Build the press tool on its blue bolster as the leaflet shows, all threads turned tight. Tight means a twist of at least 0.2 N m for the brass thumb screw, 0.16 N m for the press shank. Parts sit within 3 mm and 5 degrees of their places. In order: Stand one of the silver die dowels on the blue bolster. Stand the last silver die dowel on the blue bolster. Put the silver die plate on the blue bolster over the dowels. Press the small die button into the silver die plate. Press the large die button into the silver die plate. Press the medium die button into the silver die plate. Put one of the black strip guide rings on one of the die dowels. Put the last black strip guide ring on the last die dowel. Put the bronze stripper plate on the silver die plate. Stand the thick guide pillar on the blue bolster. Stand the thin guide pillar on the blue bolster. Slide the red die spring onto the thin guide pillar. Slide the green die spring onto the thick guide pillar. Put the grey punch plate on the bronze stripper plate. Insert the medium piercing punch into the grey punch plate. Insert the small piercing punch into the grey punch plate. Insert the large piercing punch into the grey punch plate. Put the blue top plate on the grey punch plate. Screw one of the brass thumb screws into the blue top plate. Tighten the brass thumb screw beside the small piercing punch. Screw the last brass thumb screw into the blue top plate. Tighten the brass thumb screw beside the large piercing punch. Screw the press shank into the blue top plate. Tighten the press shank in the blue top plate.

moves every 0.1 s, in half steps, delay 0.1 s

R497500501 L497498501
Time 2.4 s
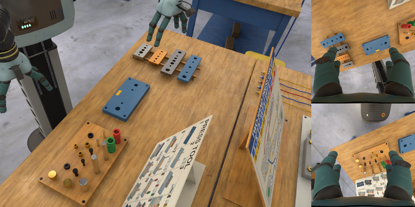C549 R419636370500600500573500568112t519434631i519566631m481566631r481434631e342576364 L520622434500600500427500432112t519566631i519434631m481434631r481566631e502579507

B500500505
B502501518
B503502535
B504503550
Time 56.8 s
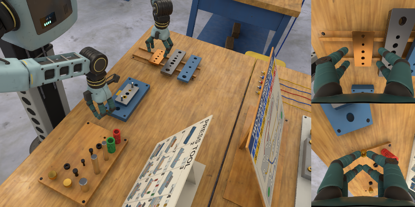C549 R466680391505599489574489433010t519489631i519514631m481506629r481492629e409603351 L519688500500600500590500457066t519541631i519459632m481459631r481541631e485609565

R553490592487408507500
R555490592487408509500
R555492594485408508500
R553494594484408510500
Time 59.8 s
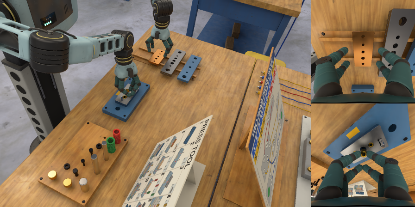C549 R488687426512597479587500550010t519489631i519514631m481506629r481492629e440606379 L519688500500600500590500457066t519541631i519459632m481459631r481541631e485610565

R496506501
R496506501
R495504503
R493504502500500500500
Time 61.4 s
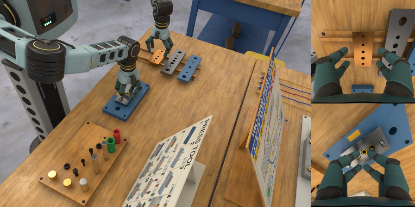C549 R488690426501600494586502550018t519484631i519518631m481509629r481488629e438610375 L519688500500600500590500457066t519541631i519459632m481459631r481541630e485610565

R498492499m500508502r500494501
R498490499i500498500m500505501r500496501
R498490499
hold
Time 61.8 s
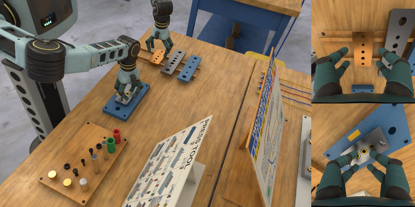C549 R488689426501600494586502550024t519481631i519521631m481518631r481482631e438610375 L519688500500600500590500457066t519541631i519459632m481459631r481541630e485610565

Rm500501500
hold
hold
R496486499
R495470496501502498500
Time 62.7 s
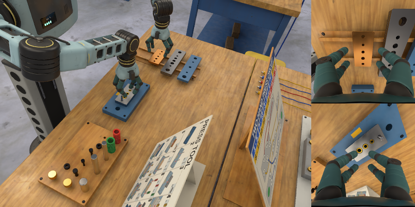C549 R487682424502600495590501544025t519480631i519520631m481520631r481480631e436607373 L519688500500600500590500457066t519541631i519459632m481459631r481541630e485610565

R438494410503582503500i500501500
R431504399503590503500
R428508394503594505500
R428508394501596504500
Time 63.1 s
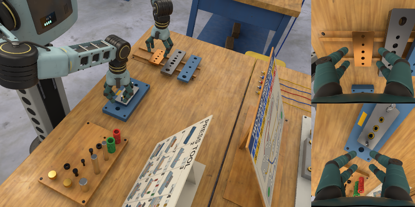C549 R478681410499600497600501504028t519478631i519522631m481522631r481478631e427604363 L519688500500600500590500457066t519541631i519459632m481459631r481541631e485609565

R428510394500598506500
R428510394500598506500
R428510394500598506500e404500458
R426510393498596506500e399502462
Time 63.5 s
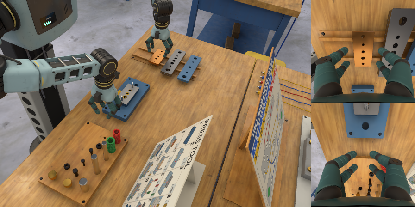C549 R468682394496600499589504454028t519478631i519522631m481522631r481478631e412605353 L519688500500600500590500457066t519541631i519459632m481459631r481541631e485609565

R426510393498596508500
R428508394496596507500
R428508394495596509500
R428508394495596509500
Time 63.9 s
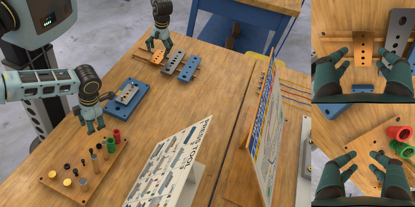C549 R457683377493600502554505416028t519478631i519522631m481522631r481478631e396605347 L519688500500600500590500457066t519541631i519459632m481459631r481541630e485609565

R428510394495596511500
R429510397493594510500
R431510399493592510500
R437508407493584510500
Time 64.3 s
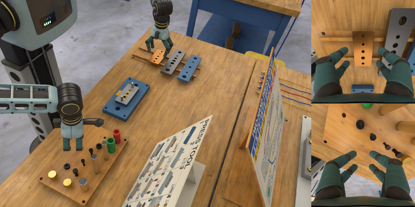C549 R446685361489599504505505400028t519478631i519522631m481522631r481478631e381608345 L519688500500600500590500457066t519541631i519459632m481459631r481541630e485609565

R448506425493568508500
R462504446494550506500
R477504468494530505500
R488506484
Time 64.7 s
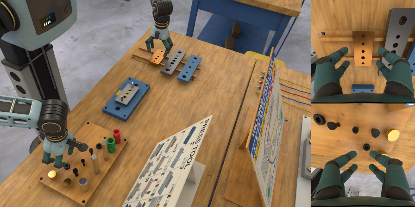C549 R439686349487599506470501405028t519478631i519522631m481522631r481478631e373610346 L519688500500600500590500457066t519541631i519459632m481459631r481541631e485609565

R495506494
hold
hold
hold
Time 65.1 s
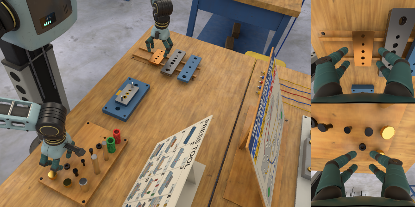C549 R438687348486599505466500406028t519478631i519522631m481522631r481478631e372610346 L519688500500600500590500457066t519541631i519459632m481459631r481541631e485609565

hold
hold
hold
R499500504
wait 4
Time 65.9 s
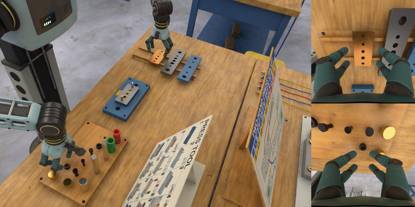C549 R438687348486599505466500406028t519478631i519522631m481522631r481478631e372610346 L519688500500600500590500457066t519541631i519459632m481459631r481541630e485609565

R499508502
R499518502
R499532502
R499540502
R497538501e517500499 Le499500497
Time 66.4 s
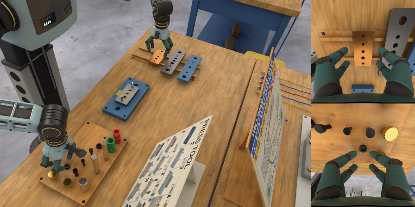C549 R438690348486599505466500406028t519478631i519522631m481522631r481478631e373611346 L519688500500600500590500457066t519541631i519459632m481459631r481541630e485609565

R497528501t500505500i500494500m500494500r500506500
Ri500490500m500490500r500510500
Rt500505500i500495500m500495500r500505500
Rt500505500i500495500m500495500r500505500
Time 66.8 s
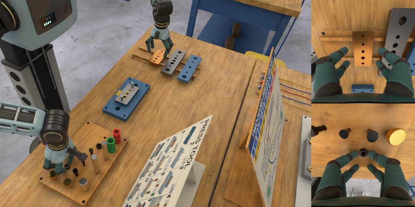C549 R438694349486599505466500406019t519482631i519516631m481516631r481484631e375611346 L519688500500600500590500457066t519541631i519459632m481459631r481541630e485609565

R498504499t500502499i500497499m500498499r500502499
Rt500505498i500492497m500493497r500507497
Rt500505498m500493497
Rm500495498
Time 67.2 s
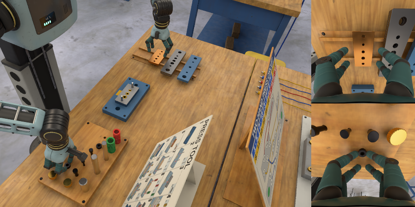C549 R438694349486599505466500406015t519482631i519514631m481512630r481489629e375611346 L519688500500600500590500457066t519541631i519459632m481459631r481541631e485609565

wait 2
L498498499
hold
R496500499
R496492499
R496478499
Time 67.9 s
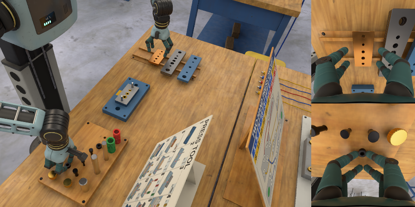C549 R438694349487599505466500406015t518483631i519514630m481508628r481492628e375611346 L519688500500600500590500457066t519541631i519459632m481459631r481541630e485609565

R499456504
R505438512500496500500
R516442536500490500500
R531454562500482500500
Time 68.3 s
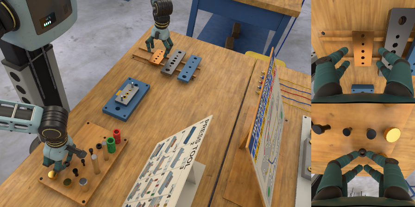C549 R438690349486599505466500406014t519483631i519514630m481508628r481492628e373610346 L519688500500600500590500457066t519541631i519459632m481459631r481541630e485609565

R548470590500476500500
R559480608500470500500e580478498
R565484623501466498500
R567486628501464498500t500505499i500493498m500499500r500501500
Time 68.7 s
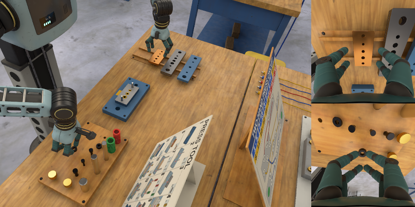C549 R444684360486599503477500403014t519483631i519514630m481508628r481492628e380608345 L519688500500600500590500457066t519541631i519459632m481459631r481541630e485609565

R566486631501464498500
R568486632503464499500
R568488632503464499500
R568488632503464499500e624486545
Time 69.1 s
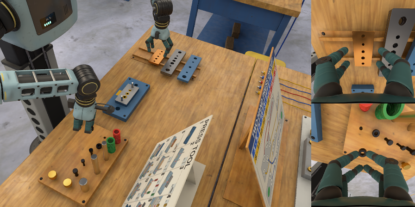C549 R455682380486599500496499400014t519484631i519514631m481508628r481492628e397605347 L519688500500600500590500457066t519541631i519459632m481459631r481541630e485610565

R568488632501464498500e628490559
R568488632501464498500e624490567
R568488632503464499500e617494576
R568488632503464499500e613500587
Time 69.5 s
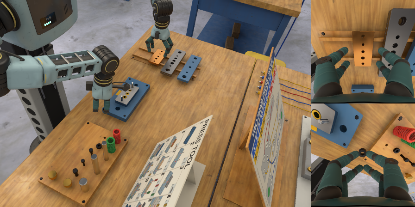C549 R466680400486599497515499401014t519484631i519514631m481508628r481492628e416603355 L519688500500600500590500457066t519541631i519459632m481459631r481541630e485609565

R568486632502464501500
R568486632502464501500
R564488624502466501500
R557490614501468498500
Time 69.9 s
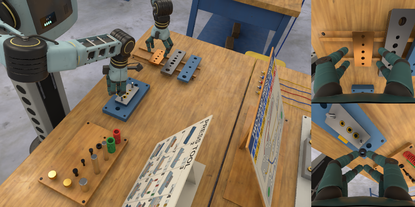C549 R476678420486599495534500406014t519484631i519514631m481508628r481492628e433603369 L519688500500600500590500457066t519541631i519459632m481459631r481541630e485609565

R546490589501476498500
R531494564501482498500
R518498537
R507504517
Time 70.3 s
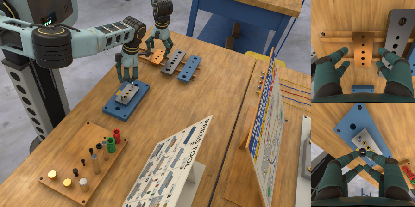C549 R484677435486599492547500412014t519484631i519514631m481508628r481492628e443604383 L519688500500600500590500457066t519541631i519459632m481459631r481541631e485609565

R503508505
R500508500
R498506499
R496504499
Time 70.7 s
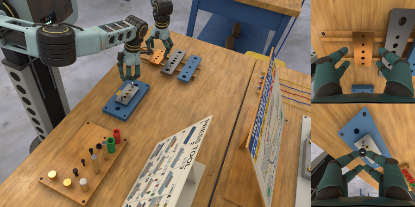C549 R486678437487599492549500413014t519484631i519514631m481508628r481492628e444605386 L519688500500600500590500457066t519541631i519459632m481459631r481541630e485609565

hold
R496502499
hold
R498500499
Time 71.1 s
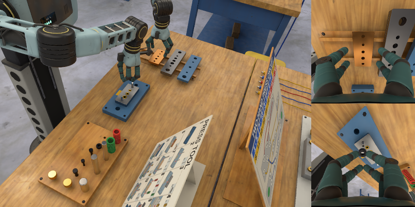C549 R486678437487599492549500413014t519484631i519514631m481508628r481492628e444605385 L519688500500600500590500457066t519541631i519459632m481459631r481541631e485609565

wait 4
R495498496
hold
hold
hold
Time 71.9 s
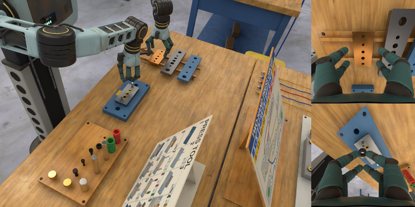C549 R486678437487599492549500413014t519484631i519514631m481508628r481492628e444605385 L519688500500600500590500457066t519541631i519459632m481459631r481541630e485609565

hold
R500508500503500497500
R504518501504500495500
R504524501504500493500
R504524501
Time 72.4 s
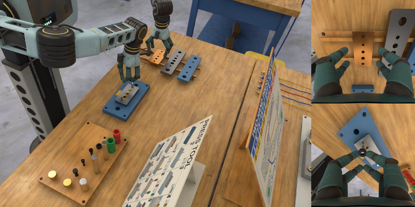C549 R486679437488599493549500413014t519484631i519514631m481508628r481492628e443606385 L519688500500600500590500457066t519541631i519459632m481459631r481541631e485609565

R500520500
R498514499
R498512499501500498500
R498510499
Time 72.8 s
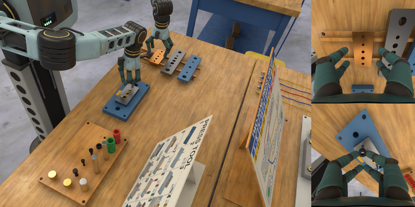C549 R487683438490599494549500413014t519484631i519514631m481508628r481492628e444608385 L519688500500600500590500457066t519541631i519459632m481459631r481541631e485609565

R498508499
hold
R496502499
hold
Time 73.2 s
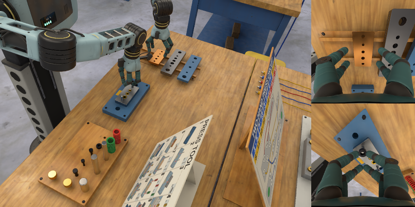C549 R487684438490599495549500413014t519484631i519514631m481508628r481492628e444608385 L519688500500600500590500457066t519541631i519459632m481459631r481541631e485609565

R496500499
hold
Ri500492497
hold
R498500499
R498506499
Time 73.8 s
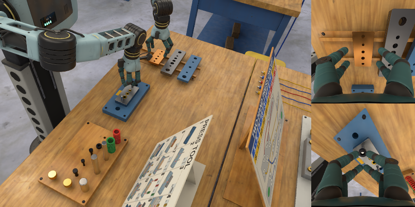C549 R487685437490599495549500413014t519484631i519514631m481508628r481492628e444609385 L519688500500600500590500457066t519541631i519459632m481459631r481541630e485609565

R498512499
R496522499
R496526499
R496524499
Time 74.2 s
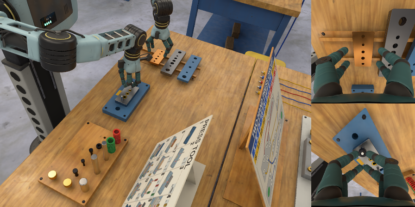C549 R487686438490599495549500413014t519484631i519514631m481508628r481492628e444609385 L519688500500600500590500457066t519541631i519459632m481459631r481541631e485609565

R498518499t500503499i500494498
Rt500501499i500498499
Rt500499500i500501500m500501500r500499500
R496502499t500497500i500503500m500504500r500497500
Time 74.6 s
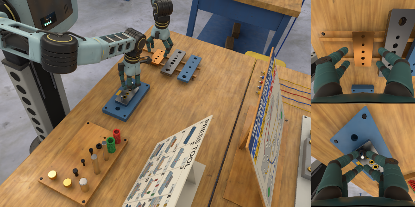C549 R487689438490599495549500413015t519483631i519514631m481508628r481492628e444611385 L519688500500600500590500457066t519541631i519459632m481459631r481541630e485609565

R496498499t500495500i500505500m500506500r500494500
R496488499t500494500i500507500m500510502r500490502
R497472497t500497500i500505500m500510502r500490502
R494450492500502500500m500508502r500492502
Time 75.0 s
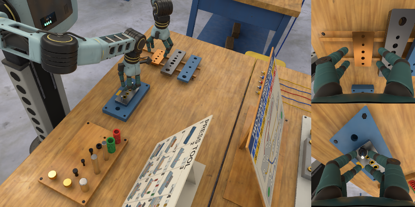C549 R487690438490599495549500413024t519478631i519519631m481513629r481487629e444611385 L519688500500600500590500457066t519541631i519459632m481459631r481541631e485609565

R489436480501504498500t500501500m500505501r500495501
R481442454501510498500m500503501r500497501
R469458424501518496500r500498501
R457480395499524496500e439474414
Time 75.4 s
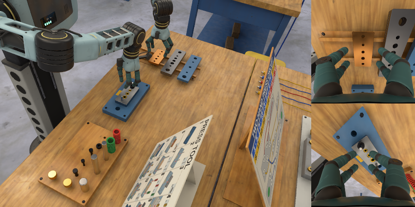C549 R486682435491599495547500412028t519478631i519522631m481521631r481480630e442607382 L519688500500600500590500457066t519541631i519459632m481459631r481541630e485609565

R450494378499530496500e423478405
R445502368499532496500
R443504365502534494500
R444506363502534494500
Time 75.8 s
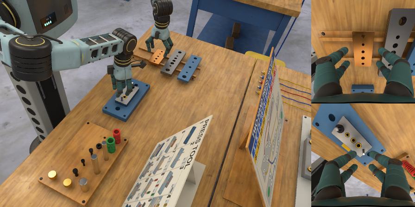C549 R480679418494600496534499406028t519478631i519522631m481522631r481478631e431603367 L519688500500600500590500457066t519541631i519459632m481459631r481541630e485610565

R444508361501534496500
R442508361501534496500
R442508361499532496500
R442508363499532496500e388504455
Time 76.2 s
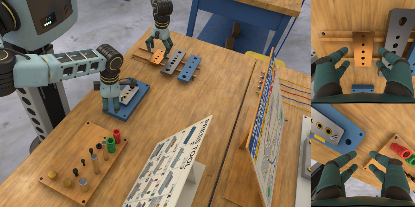C549 R472680397496600499517499401028t519478631i519522631m481522631r481478631e414603354 L519688500500600500590500457066t519541631i519459632m481459631r481541630e485610565

R445508366501532496500
R451512380501530496500
R459518402501524496500
R471528432499516497500
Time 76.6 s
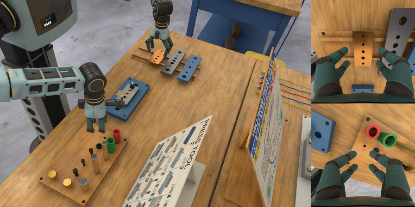C549 R464682376499600500500500400028t519478631i519522631m481522631r481478631e397605347 L519688500500600500590500457066t519541631i519459632m481459631r481541631e485610565

R483532461
R491528482
R495520494500502500500
hold
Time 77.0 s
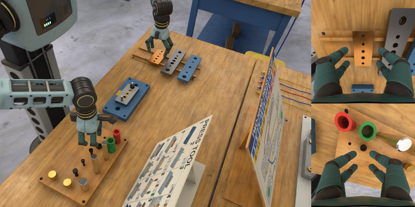C549 R461686368500600500493500400028t519478631i519522631m481522631r481478631e391607346 L519688500500600500590500457066t519541631i519459632m481459631r481541630e485610565

R497506501
hold
hold
hold
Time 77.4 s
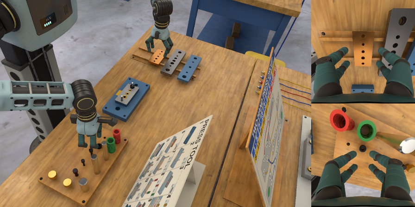C549 R461688367500600500493500400028t519478631i519522631m481522631r481478631e391608346 L519688500500600500590500457066t519541631i519459632m481459631r481541631e485610565

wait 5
R499508502
R499520502
R499532502
R497540501
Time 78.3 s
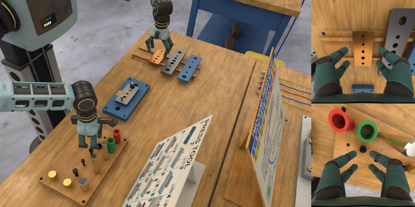C549 R461689368500600500493500400028t519478631i519522631m481522631r481478631e392608346 L519688500500600500590500457066t519541631i519459632m481459631r481541631e485610565

R497538501
R497528501t500506500i500494500m500495500r500505500
R497516501t500510500i500490500
Rt500505500i500495500m500495500r500505500
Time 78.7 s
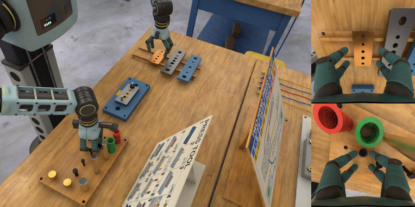C549 R461695368500600500493500400022t519481631i519519631m481520631r481480631e393610346 L519688500500600500590500457066t519541631i519459632m481459631r481541631e485610565

Rt500505500i500495500m500495500r500505500
Rt500499500i500501500m500495500r500505500
Rt500503499i500495499m500497499r500504499
Rt500506497i500490496m500494497r500507497
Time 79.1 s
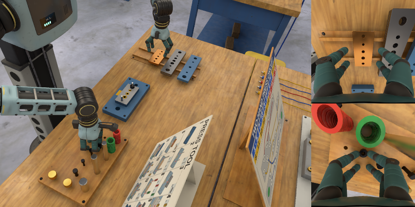C549 R461695368500600500493500400017t519484631i519517631m481514631r481486631e393610346 L519688500500600500590500457066t519541631i519459632m481459631r481541630e485610565

Ri500490497
Rt500506498i500490497m500495498r500505498
hold
hold
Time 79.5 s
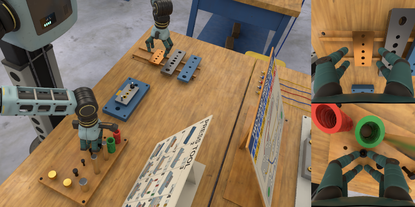C549 R461695368500600500492500400014t519486630i519516631m481509629r481491629e393610346 L519688500500600500590500457066t519541631i519459632m481459631r481541630e485610565

hold
hold
R498492499
R497478501
R499454502
